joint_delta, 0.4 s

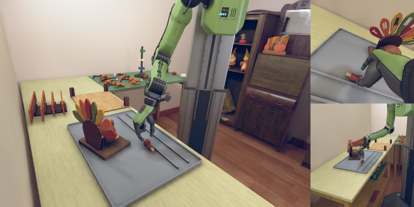R joints -14 20 95 -61 68, 371 -316 69, 3 25 -97, 55 -81 -20, 19, tips 15 23 124, 15 71 125, 6 43 74, -10 40 66. Torso joints 902. Base. Camera 1039 -251 495, -93 -5 -37, -8 100 6

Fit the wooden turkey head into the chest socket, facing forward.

R508495482505489499t500500500i500500500m500501500r500500500 B500500500
